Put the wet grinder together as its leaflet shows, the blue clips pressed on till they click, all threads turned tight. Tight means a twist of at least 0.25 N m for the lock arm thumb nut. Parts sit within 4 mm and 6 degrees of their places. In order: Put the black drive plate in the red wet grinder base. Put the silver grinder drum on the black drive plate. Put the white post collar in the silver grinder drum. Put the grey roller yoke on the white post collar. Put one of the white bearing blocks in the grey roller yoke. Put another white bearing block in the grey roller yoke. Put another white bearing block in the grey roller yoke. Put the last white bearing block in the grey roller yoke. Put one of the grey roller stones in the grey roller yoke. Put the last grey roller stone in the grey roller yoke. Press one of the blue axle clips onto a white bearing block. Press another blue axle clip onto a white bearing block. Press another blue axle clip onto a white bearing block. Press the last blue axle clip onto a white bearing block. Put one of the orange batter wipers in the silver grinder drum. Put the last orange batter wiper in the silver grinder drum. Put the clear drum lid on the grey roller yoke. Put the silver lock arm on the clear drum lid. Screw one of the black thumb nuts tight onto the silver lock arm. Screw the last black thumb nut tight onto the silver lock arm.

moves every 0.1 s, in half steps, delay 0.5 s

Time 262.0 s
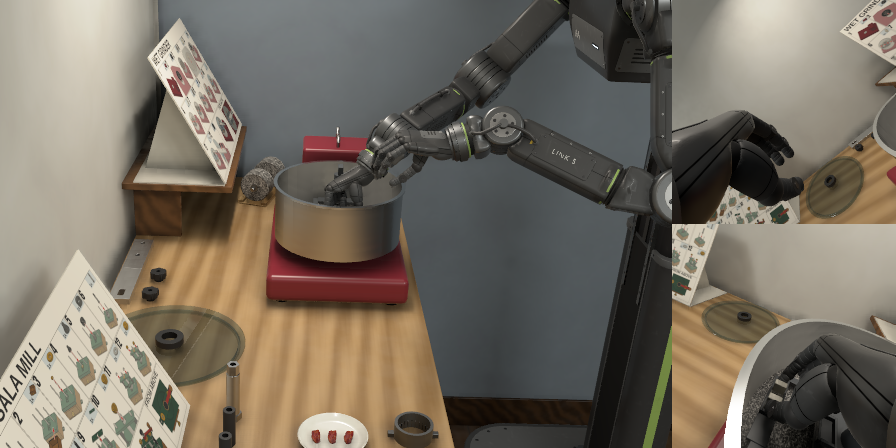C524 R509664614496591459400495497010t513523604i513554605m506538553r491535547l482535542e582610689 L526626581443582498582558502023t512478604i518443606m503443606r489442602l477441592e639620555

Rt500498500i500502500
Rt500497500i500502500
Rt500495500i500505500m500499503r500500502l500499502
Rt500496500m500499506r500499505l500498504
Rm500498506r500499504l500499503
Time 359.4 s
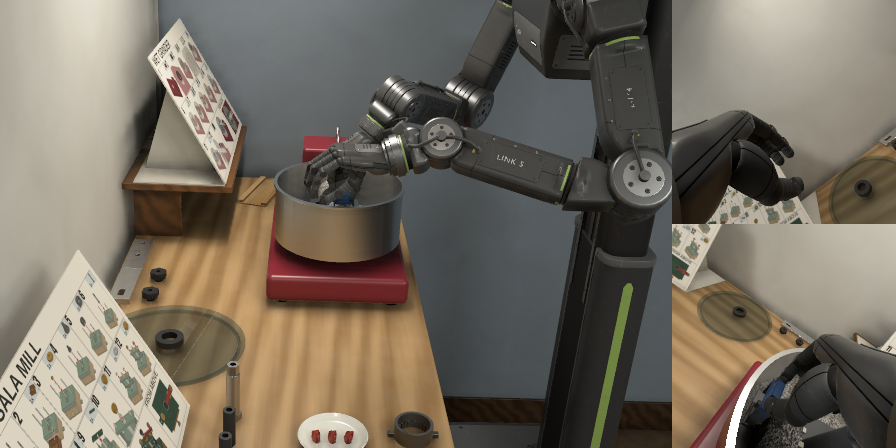C524 R510648613501598480400500494007t514525604i513552606m505538553r491536547l482535543e574622686 L499626560443582498582558503023t512478604i518443606m503443606r489442602l477441592e616611541

hold
hold
R503500501
R503506501499496503500
R505510503499496504500
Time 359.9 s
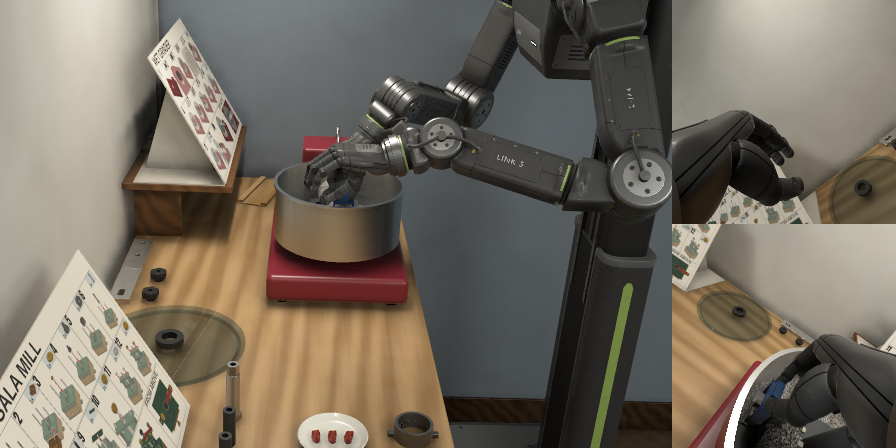C524 R510649614501598480400500494007t514525604i513552606m505538553r491536547l482535543e574622686 L499626560443582498582557503023t512478604i518443606m503443606r489442602l477441592e616611541

R506512505500494506500
R507512502500494508500
R507514502500496508500
R507514502500498506500
R505514503500500506500
R505514503498500507500
R505514503498500507500
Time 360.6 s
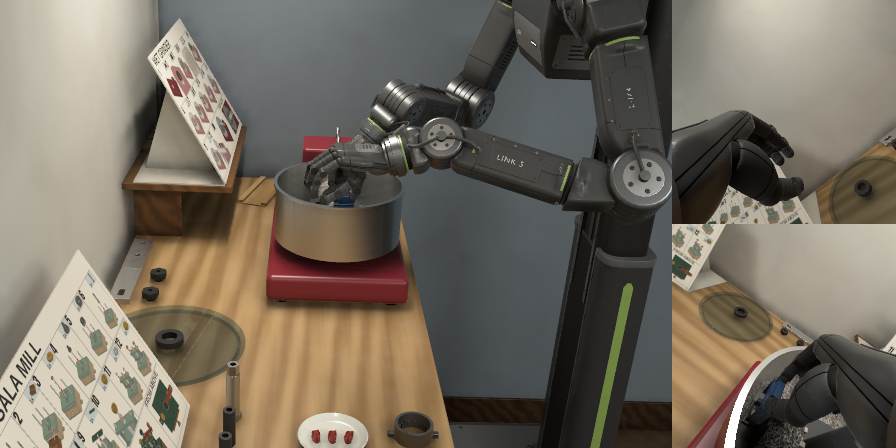C524 R510651614499598480400497492007t514525604i513552606m505538553r491536547l482535543e575623688 L499626560443582498582557503023t512478604i518443606m503443606r489442602l477441592e616611541

R507514502498500507500
R507512502500500506500
R507512502500500506500
R505512503500500506500t500514496i502484494
R503510503
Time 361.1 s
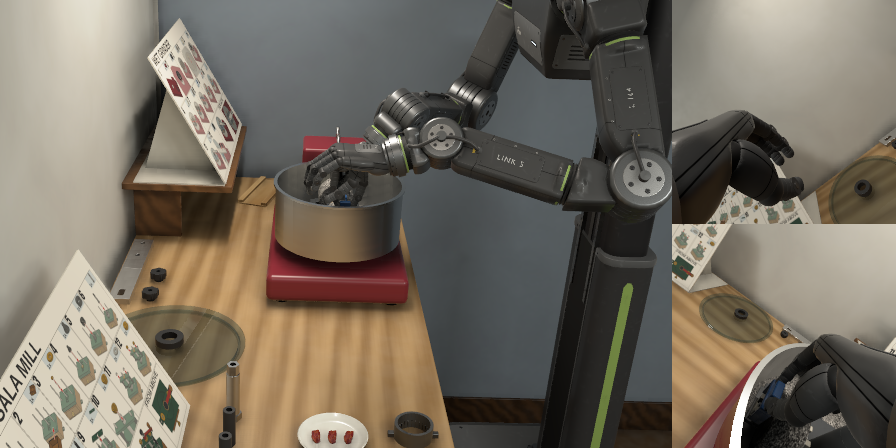C524 R511654614494598479401492491007t514525604i513552606m505538553r491536547l482535543e577624689 L499626560443582498582557503023t512478604i518443606m503443606r489442602l477441592e616611541

R501508502499500504500
R496504501499500498500
R494504502500500494500
R494506502500500487500
R494508502501500483500
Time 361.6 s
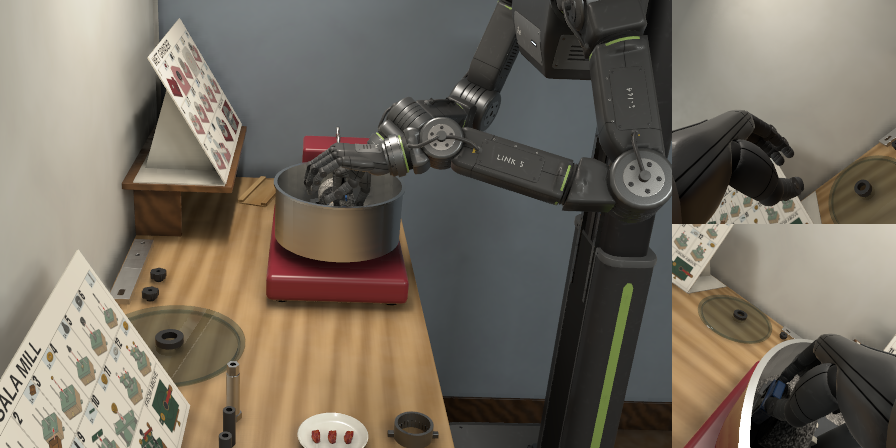C524 R511657614490597479401488491007t514524604i513552606m505538553r491536547l482535543e579624690 L499626560443582498582557503023t512478604i518443606m503443606r489442602l477441592e616611541

R496506501502500485500
hold
hold
hold
hold
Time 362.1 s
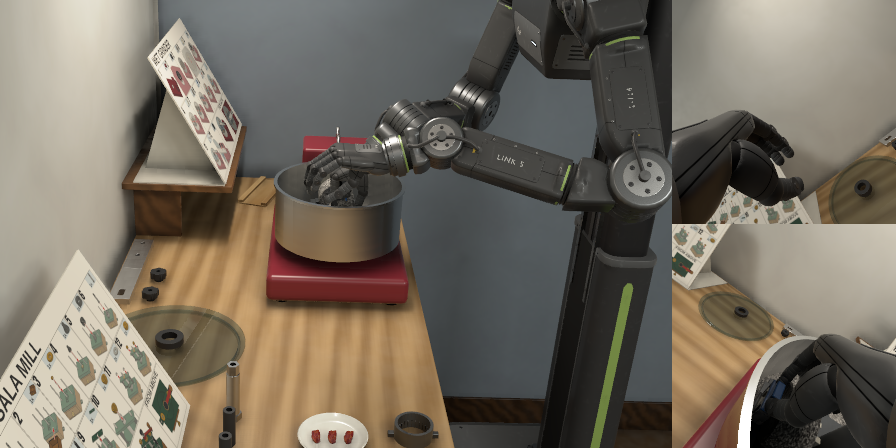C524 R510658614495598480401493491008t513524604i513552606m505538552r491536547l482535543e577624689 L499626560443582498582557503023t512478604i518443606m503443606r489442602l477441592e616611541

R501502502
R501506502
R501512502
R503516503
R503518503
R503522503
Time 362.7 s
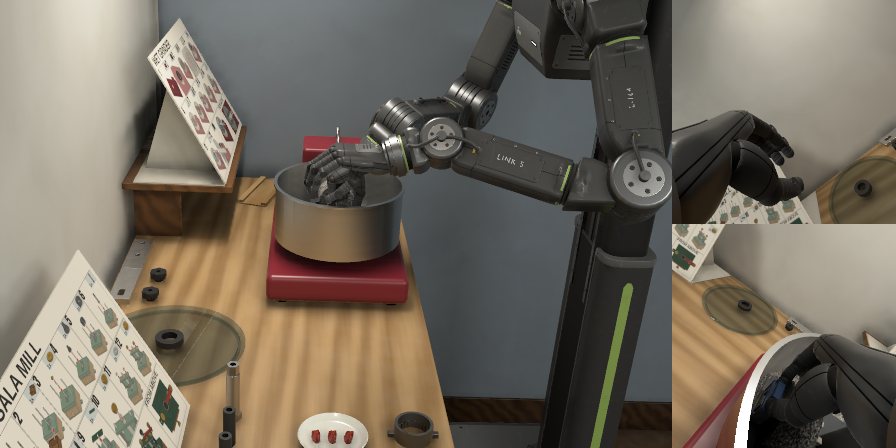C524 R510659614499598480400497491008t513524604i513552606m505538552r491536547l482535543e576623688 L499626560443582498582558503023t512478604i518443606m503443606r489442602l477441592e616611541

R503524501
R503526503
R501498504
hold
hold
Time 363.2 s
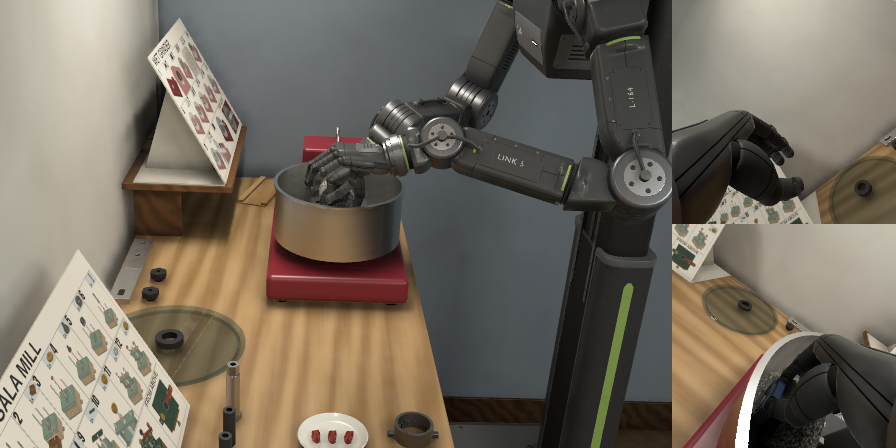C524 R510660614499598480400497491007t514524604i513551605m505538552r491536547l482535543e576623688 L500626560442582498582558503023t512478604i518443606m503443606r489442602l477441592e615611541

hold
hold
hold
R504500501
R503496501
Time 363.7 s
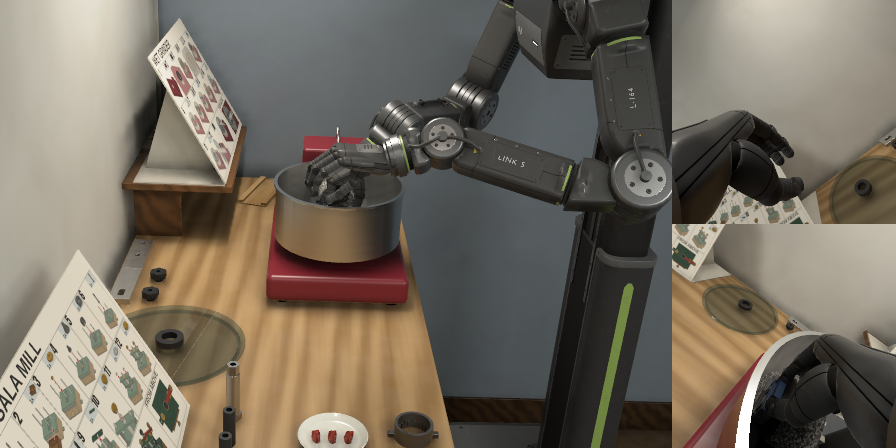C524 R510660614499598480400497491007t513525604i513552605m505538552r491536547l482535543e576624688 L499626560443582498582557503023t512478604i518443606m503443606r489442602l477441592e615611541

hold
R503498501
hold
hold
R503496501
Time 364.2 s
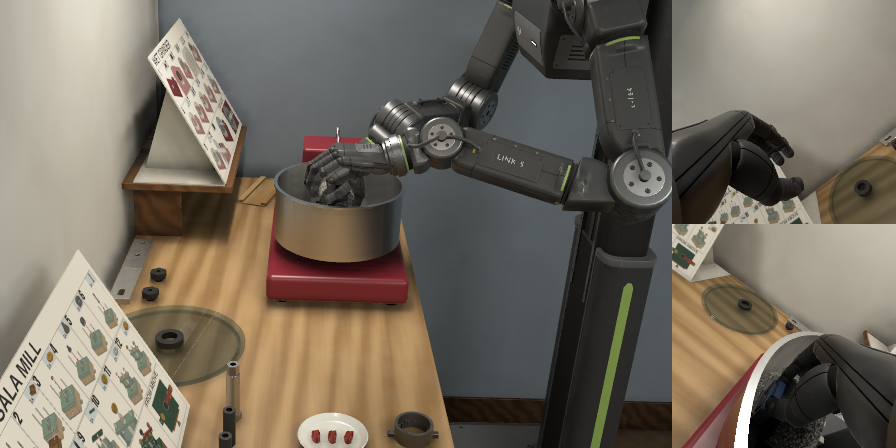C524 R510659614499598480400497491007t513525604i513552605m505538552r491536547l482535543e576623688 L499626560443582498582558503023t512478604i518443606m503443606r489442602l477441592e616611541

R503494501
hold
Rt502515495
hold
hold
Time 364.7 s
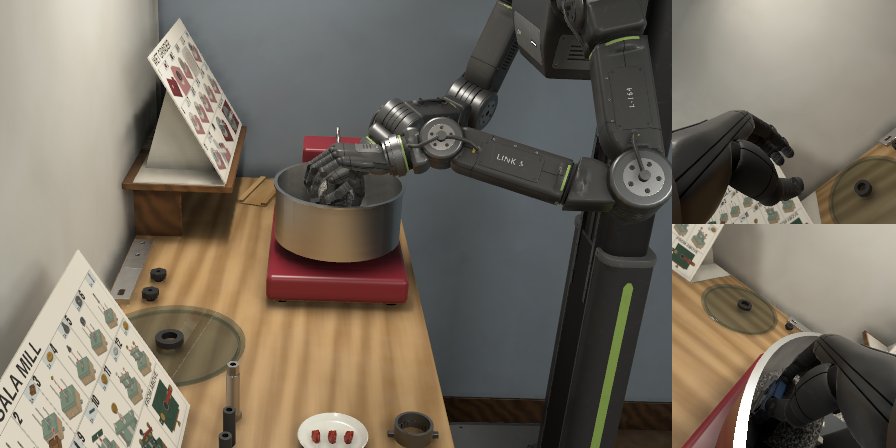C524 R510659614499598480400497491007t513525604i513552605m505538552r491536547l482535543e576624688 L499626560443582498582558503023t512478604i518443606m503443606r489442602l477441592e616611541

R503498501t501508498i501492498
Rt500499500i500499500
Ri500501500
R503500501t500498500i500501500
Rt500498500i500502500
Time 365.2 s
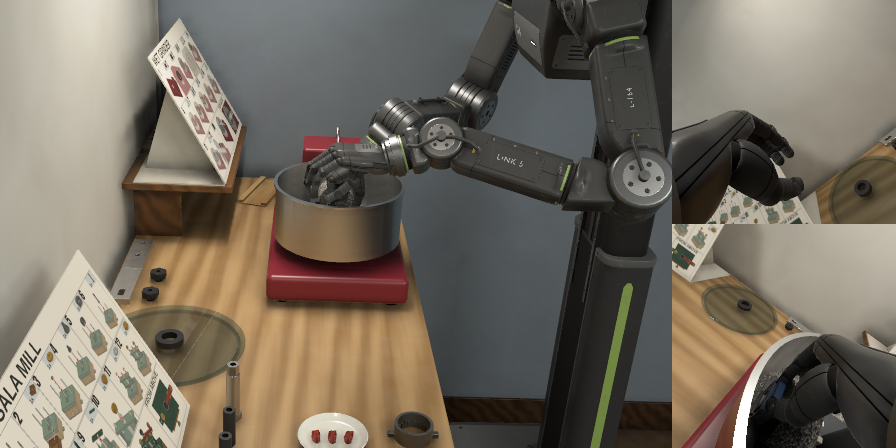C524 R510659614499598480400497491007t513525604i513552606m505538552r491536547l482535543e576624688 L499626560443582498582557503023t512478604i518443606m503443606r489442602l477441592e616611541

Rt500497500i500502500
Rt500496500i500506499m500499504r500499503l500500502
Rt500498500m500499503l500499503
R501492502t500499500m500499506r500498506l501498505
R501474502i500501500m500499506l500499503
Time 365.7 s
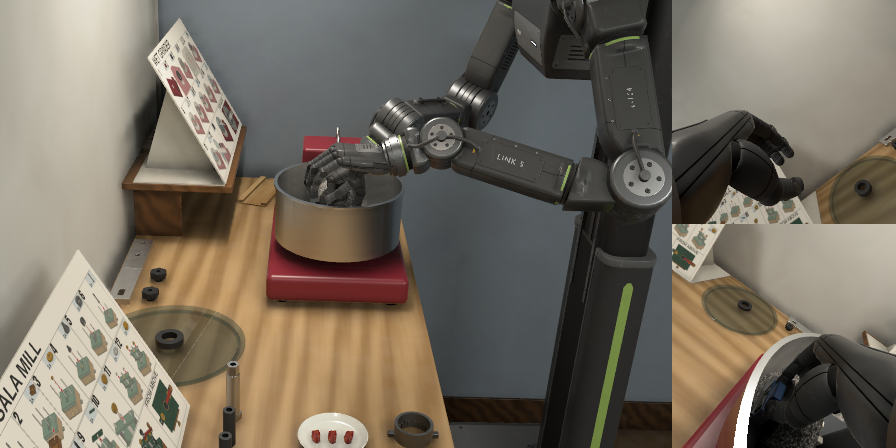C524 R510659614499598480400497491011t513522604i513554606m505538552r491536547l482535543e576624688 L499626560443582498582557503023t512478604i518443606m503443606r489442602l477441592e616611541

R503454501499500504500t500497500i500502500m500500505r500500503l500500503
R505446503498500515500m500500504r500500502l500500502
R505446503498500528500r500500502
R508448504499500536500
R507450502498500540500r500500501l500500501
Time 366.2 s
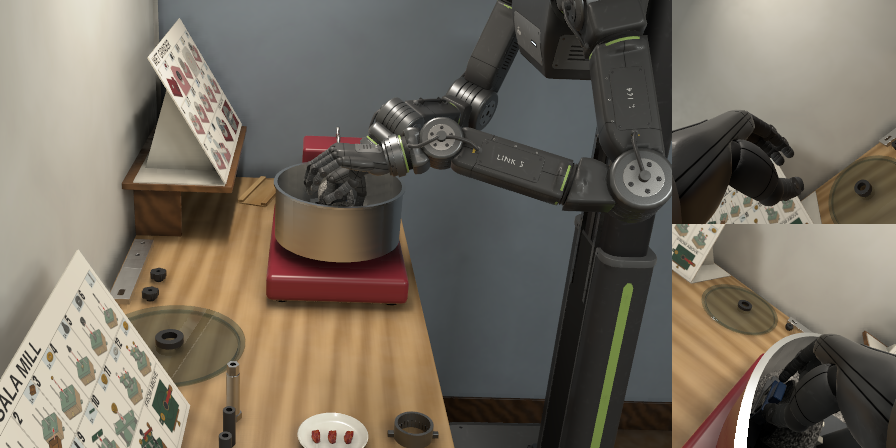C524 R510658614499598480400497491016t513519604i513560605m505536559r491534552l482533547e576623688 L499626560443582498582557503023t512478604i518443606m503443606r489442602l477441592e616611541

R509450501499500542500r500500501e515506521
R507456502498500540500
R507462502498500534500
R504468501498500528500
R504476501498500521500l501500500
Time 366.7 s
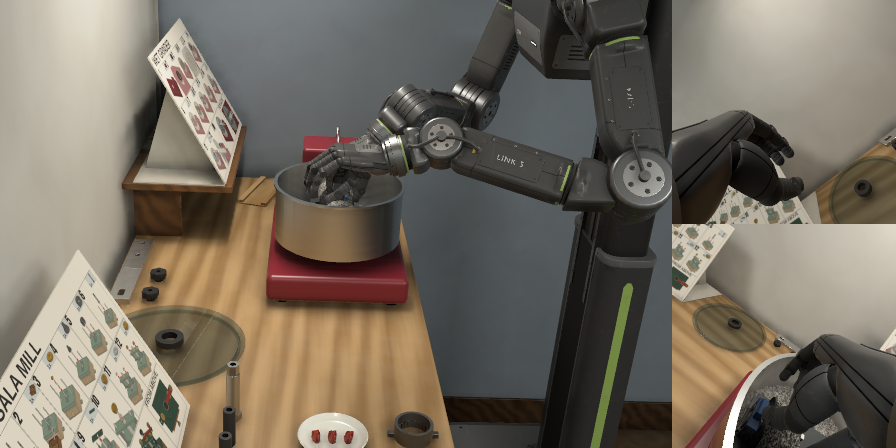C524 R510647614482596479403479491020t512516604i513562605m505536562r491534555l482533549e579624690 L499626560443582498582558503023t512478604i518443606m503443606r489442602l477441592e616611541

R503484501498500515500
hold
R503496503
hold
hold
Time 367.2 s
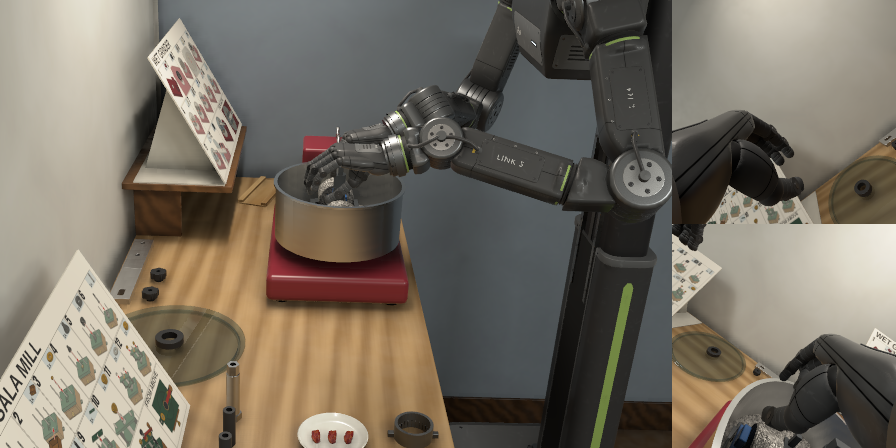C524 R510639614460589479410457491020t512516604i513562605m505536562r491534556l482533550e581625693 L499626560443582498582557503023t512478604i518443606m503443606r489442602l477441592e616611541

hold
B501501498
B505506489
B513513474
B521521459
B528528446
B534533436
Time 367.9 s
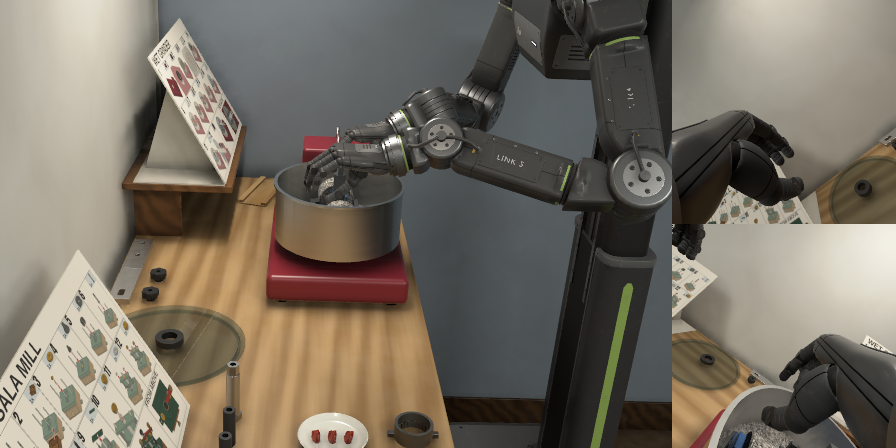C524 R510638614457588478412454491020t512516604i513562605m505536562r492534556l482533550e582625693 L499626560443582498582557503023t512478604i518443606m503443606r489442602l477441592e615611541

B537535430
B537535429
B535534432
B532530439
B526525450
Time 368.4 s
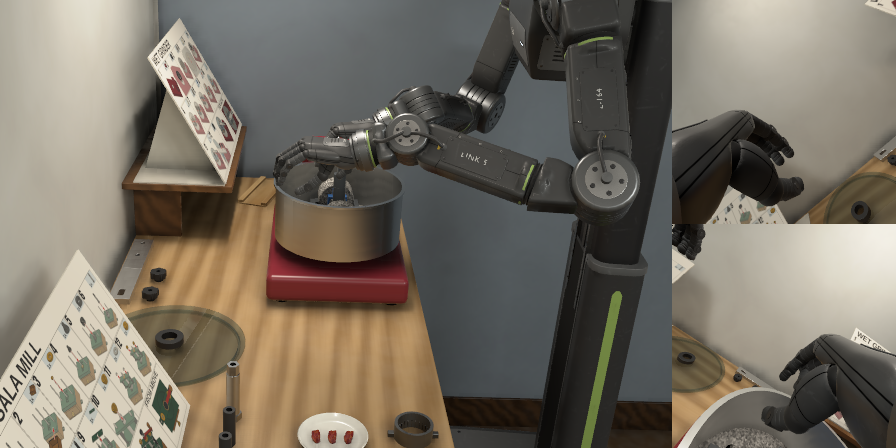C524 R498638620454587484411454503020t512516604i513562605m505536562r492534556l482533550e579625687 L480626567443582505581558492023t512478604i518443606m503443606r489442602l477441592e587611531

B518518464
B510510480
hold
hold
hold
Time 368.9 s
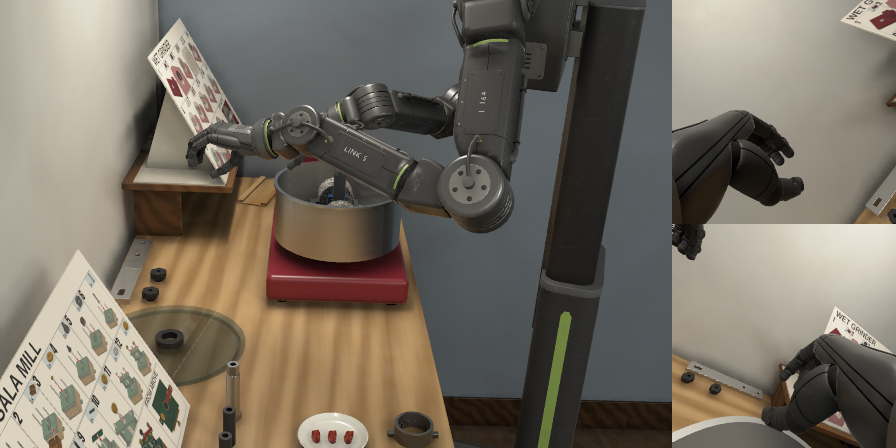C524 R476638633452588496415454525020t512516604i513562605m505536562r492534556l482533550e573626680 L446626587446582519577557472023t512478604i518443606m503443606r489442602l477441592e545611526

hold
hold
hold
hold
hold
